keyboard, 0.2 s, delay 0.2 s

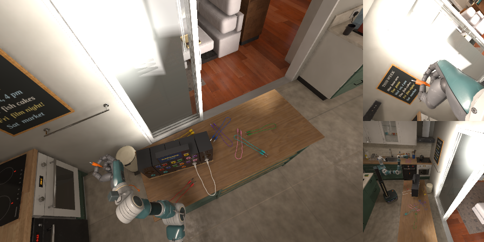R -425 593 198, -96 -4 27, 27 1 96, 1, tips 17 34 106, 19 55 108, 6 45 63, -10 43 56, -22 42 51. Base. Camera 2213, -12 84 53, 99 14 0

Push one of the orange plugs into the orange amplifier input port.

> x1 B 10 17 -0.1
